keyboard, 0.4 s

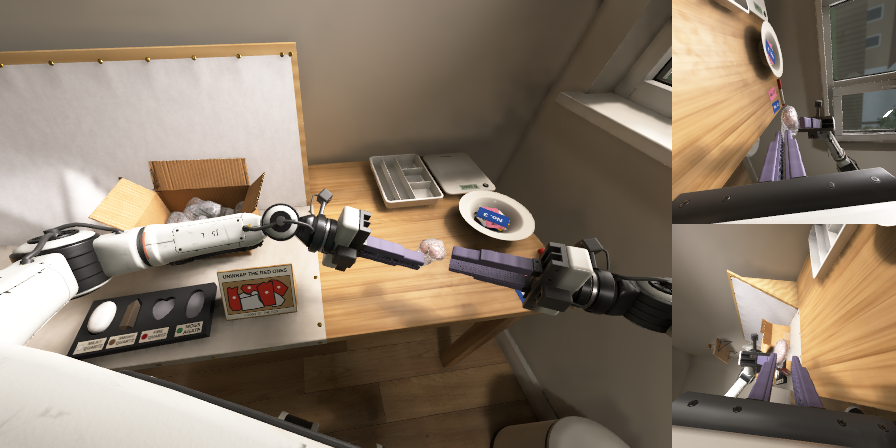R 228 392 263, -89 19 42, 17 98 -9, 26. L 150 398 266, 95 31 -9, 30 -95 -3, 4. Base. Head 15 48. Camera 529, 0 74 67, 100 0 0

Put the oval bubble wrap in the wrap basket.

R> a5 r3 s15 k7 q5 l8 x1 L> x4
